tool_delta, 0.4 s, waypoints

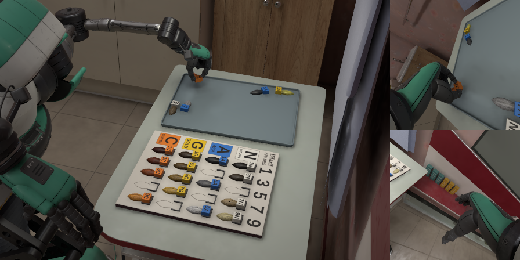R -197 622 549, 0 100 0, 97 0 -26, 96, tips 15 -12 123, 21 106 124, 4 106 125, -13 107 122, -28 104 102. L 33 898 1428, -3 99 13, -89 3 -45, 9, tips 15 -29 124, 15 -62 126, 7 -44 68, -10 -40 60, -21 -40 54. Base. Camera 950, 1 62 79, 100 -2 0

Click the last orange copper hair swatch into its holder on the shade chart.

R500500500 L573564477494500482491t503477492i504523491m500500496r500499497l500499498 B500500500
